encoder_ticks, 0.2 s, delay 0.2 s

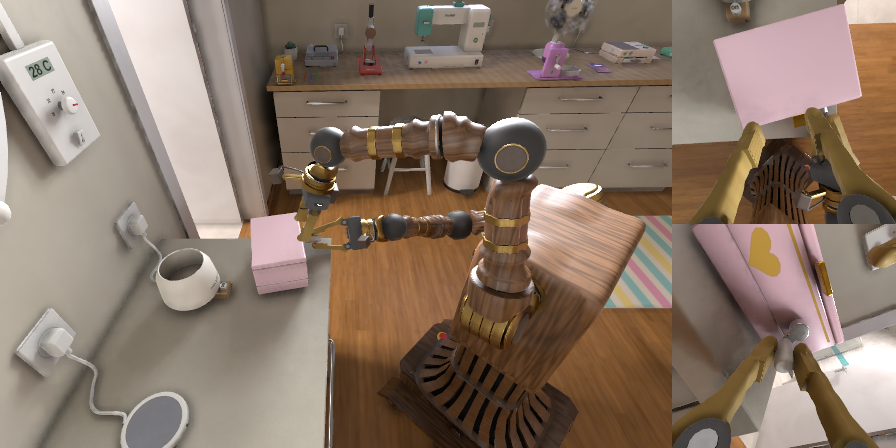R joints 57 -15 117 85 3 40 169, 478 306 34, 58 81 -4, 54 -35 77, 16. L joints 171 -8 -25 99 7 -58 32, 434 375 150, 25 19 -95, 83 -55 11, 46. Torso joints 93. Camera -42 717 654, 55 -51 -65, -69 -72 -2
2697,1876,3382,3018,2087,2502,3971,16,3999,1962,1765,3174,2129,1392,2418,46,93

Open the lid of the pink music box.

2697,1876,3374,3014,2091,2505,3968,0,3954,1848,1792,3220,2118,1462,2490,46,93
